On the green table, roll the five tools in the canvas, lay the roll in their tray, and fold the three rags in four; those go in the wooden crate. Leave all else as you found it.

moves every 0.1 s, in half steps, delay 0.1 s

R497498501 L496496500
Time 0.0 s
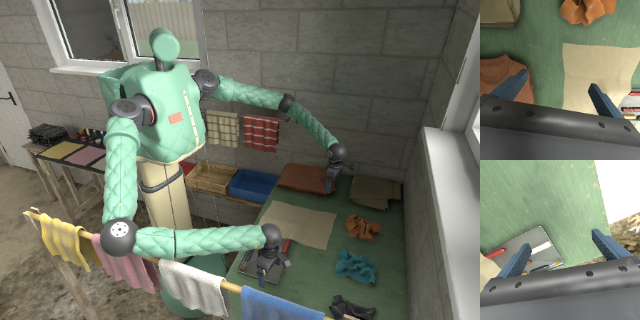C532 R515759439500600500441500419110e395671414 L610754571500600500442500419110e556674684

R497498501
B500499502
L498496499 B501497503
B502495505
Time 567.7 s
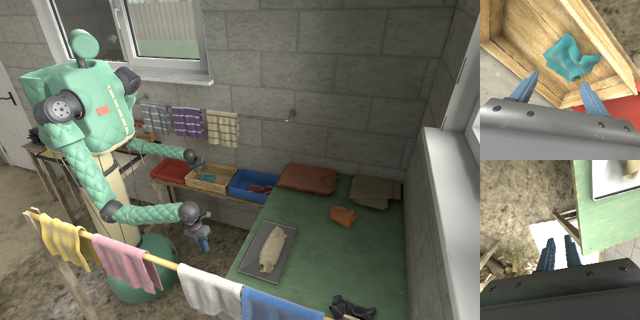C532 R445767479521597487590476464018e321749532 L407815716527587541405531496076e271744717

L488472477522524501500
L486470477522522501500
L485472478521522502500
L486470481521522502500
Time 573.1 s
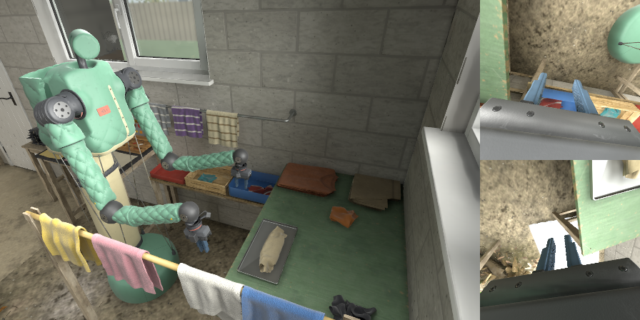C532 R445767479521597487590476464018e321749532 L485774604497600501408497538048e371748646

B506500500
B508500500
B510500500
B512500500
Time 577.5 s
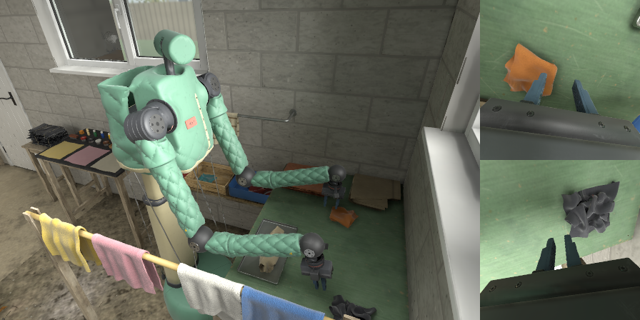C532 R567767428521597487590476463018e443749481 L608774552497600501408497538048e493748595

B523500499
B522500500
B519500500
B518500500
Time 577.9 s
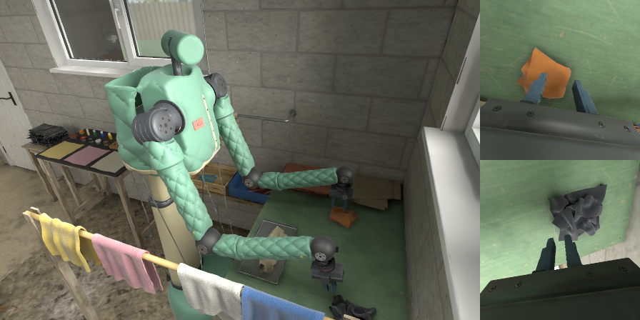C532 R574767424521597487590476463018e449749479 L615774549497600501408496538048e500748592

B516500500
B515500500
B513500500
B510500500
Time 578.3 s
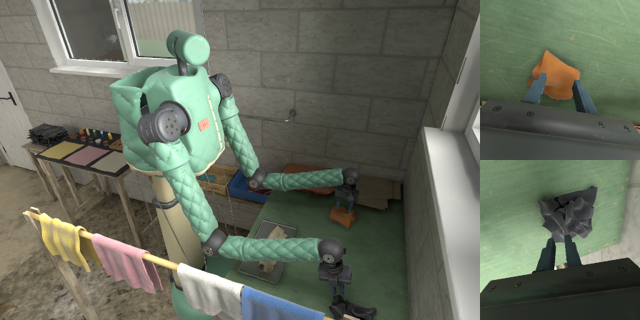C532 R581767422521597487590476463018e457749475 L622774546497600501408496538048e507748589

B508500500
B507500500
B505500500
hold
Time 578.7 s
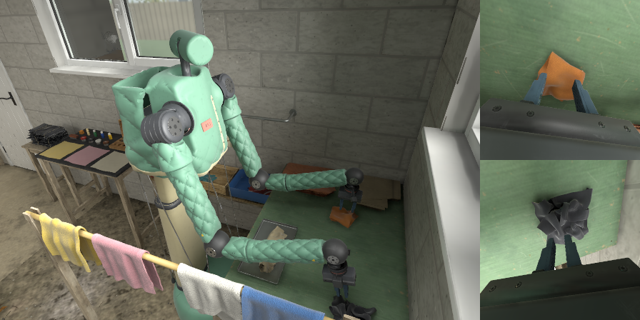C532 R583767420521597487590476463018e459749474 L624774545497600501408497538048e510748588

hold
hold
L501524494500500500494
L504552486498500499500
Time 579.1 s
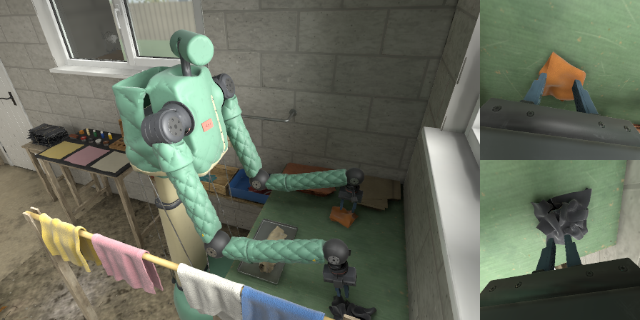C532 R583767420521597487590476463018e459749474 L625774545497600501408497538048e510748588

L504564485
L506556487499498497500
L504548491
L501538494499500497500
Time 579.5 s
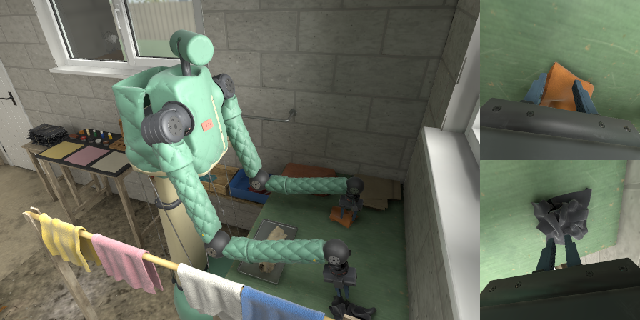C532 R584767420521597487590476463018e459749474 L626787542498600501407497538043e510748587

L499534497
L498526499e506496492
L497524501
L497520501
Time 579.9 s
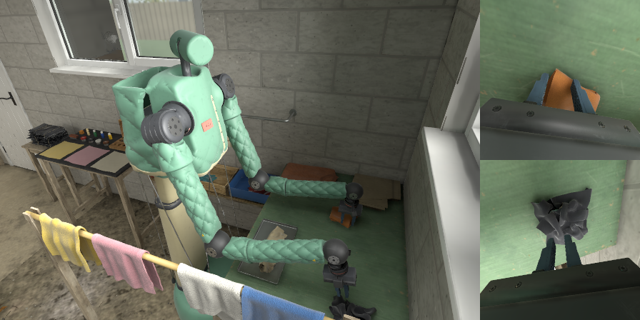C532 R583767420521597487590476463018e459749474 L626794541498600501408498538042e509748587

L499514502
L499508502
L499504502
hold
